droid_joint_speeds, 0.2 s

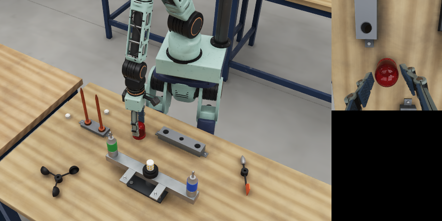R joints 24 26 5 136 -8 19 -102, 342 -107 60, -1 0 -100, 100 1 -1, 63. Torso joints 428. Base. Camera 1316 259 1173, -68 -18 -71, -25 97 0

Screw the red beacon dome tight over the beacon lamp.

[0.00, 0.25, -0.03, 0.00, -0.05, -0.27, 0.03, 0.54, 0.000, 0.000, 0.000, 0.00]
